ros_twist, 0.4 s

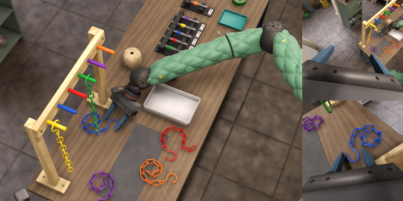R 845 -305 16, 34 65 -68, 88 -47 0, 53. L 795 266 622, 56 -47 -68, -80 -51 -31, 110. Camera 417 520 1665, 17 -50 -85, -95 -32 0

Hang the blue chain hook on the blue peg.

right_twist: {linear: {x: 0.000, y: 0.000, z: -0.001}, angular: {x: 0.00, y: 0.00, z: 0.00}}
right_gripper: {position: 0.013}
left_twist: {linear: {x: 0.000, y: 0.000, z: 0.000}, angular: {x: 0.00, y: 0.00, z: 0.00}}
left_gripper: {position: 0.110}
